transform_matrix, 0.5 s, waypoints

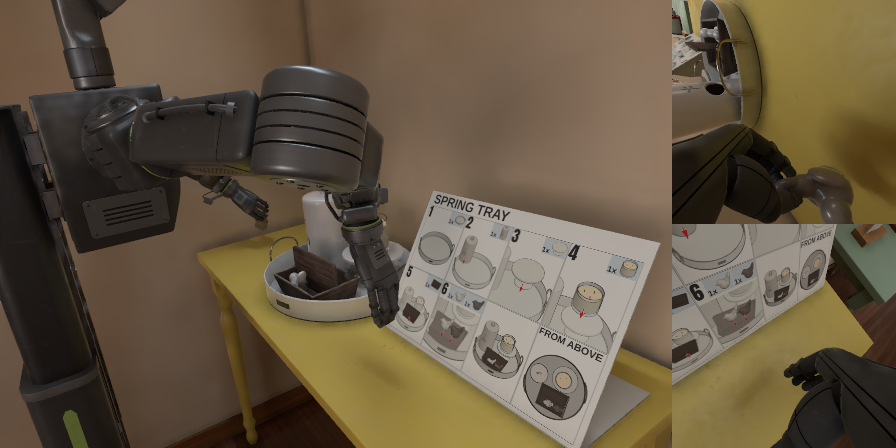R 366 -273 155, -8 52 -85, 21 -83 -52, 81, tips 13 -11 103, 18 89 104, 3 89 105, -11 90 102, -24 88 86. L 456 491 102, 69 30 -66, -11 94 31, 9, tips 14 -30 104, 18 -52 105, 3 -52 105, -11 -47 102, -23 -48 92. Base. Camera 9 -846 517, 45 83 -32, 86 -50 -10
right matrix: 0.973 0.213 -0.085 0.366 0.226 -0.826 0.516 -0.273 0.040 -0.521 -0.853 0.155; gripper: 0.081; thumb: 0.013 -0.011 0.103; index: 0.018 0.089 0.104; middle: 0.003 0.089 0.105; ring: -0.011 0.090 0.102; little: -0.024 0.088 0.086
left matrix: -0.717 -0.112 0.688 0.456 0.140 0.944 0.300 0.491 -0.683 0.311 -0.661 0.102; gripper: 0.009; thumb: 0.014 -0.030 0.104; index: 0.018 -0.052 0.105; middle: 0.003 -0.052 0.105; ring: -0.011 -0.047 0.102; little: -0.023 -0.048 0.092
base: 0.000 0.000 0.000

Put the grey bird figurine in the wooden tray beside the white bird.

right matrix: 0.973 0.213 -0.085 0.366 0.226 -0.827 0.515 -0.273 0.040 -0.521 -0.853 0.155; index: 0.018 0.088 0.104; ring: -0.010 0.090 0.102; little: -0.023 0.088 0.086
left matrix: -0.716 -0.112 0.689 0.456 0.140 0.944 0.299 0.492 -0.684 0.311 -0.660 0.109; gripper: 0.000; thumb: 0.013 -0.042 0.100; index: 0.018 -0.043 0.102; middle: 0.004 -0.048 0.103
